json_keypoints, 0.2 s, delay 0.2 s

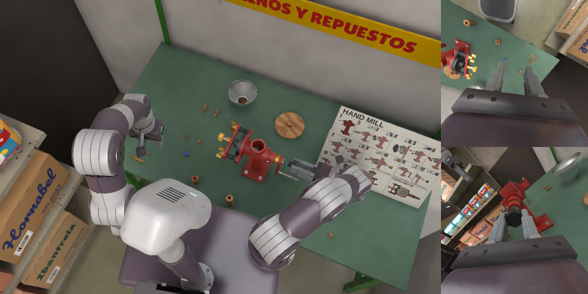R 396 -249 159, 26 97 0, 84 -22 -50, 32. L 315 214 383, -1 0 -100, 0 100 0, 42. Base. Camera -156 -129 1515, 39 10 -91, 17 -98 -4
{"right": {"points": [365.9, -365.0, 159.1, 374.9, -243.3, 172.4, 418.1, -254.6, 146.4]}, "left": {"points": [316.2, 213.1, 503.0, 315.0, 244.6, 383.1, 315.0, 182.5, 382.9]}, "base": [0.0, 0.0, 0.000]}

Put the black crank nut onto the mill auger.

{"right": {"points": [367.0, -358.6, 160.0, 388.7, -240.3, 165.1, 406.6, -245.0, 154.5]}, "left": {"points": [316.2, 213.4, 503.0, 315.1, 244.7, 383.1, 315.1, 182.6, 382.9]}, "base": [0.3, 0.1, 0.000]}
